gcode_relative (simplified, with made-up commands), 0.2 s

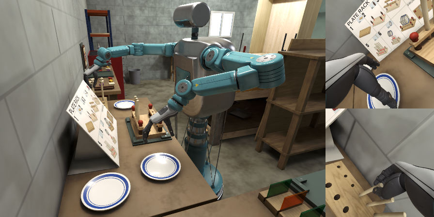R 662 -252 171, 0 0 -100, 98 21 0, 4, tips 16 38 124, 24 56 125, 7 57 125. L 401 369 105, 0 0 -100, -100 0 0, 96, tips 15 12 123, 21 -106 124, 4 -106 125. Base. Camera 605 1008 516, -30 -87 -39, -95 32 1

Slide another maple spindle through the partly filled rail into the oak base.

T1 G91 G1 X-0.4 Y0.8 Z16.6 A0.0 B0.0 C0.0 S0.0
T1 M100 (index) -0.2 -1.0 -0.3
T1 M100 (middle) -0.9 -1.4 -0.4
